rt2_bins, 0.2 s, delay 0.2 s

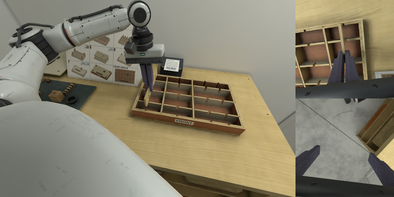R 335 -367 161, 0 0 -100, 53 85 0, 128. L 436 313 106, 2 -15 -99, -48 86 -14, 5. Base. Head 41 46. Camera 130 54 457, 52 46 -72, 66 -75 0

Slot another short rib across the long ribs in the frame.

0 128 128 128 128 128 128 0 128 127 125 128 128 128 255 128 128 128 128 128
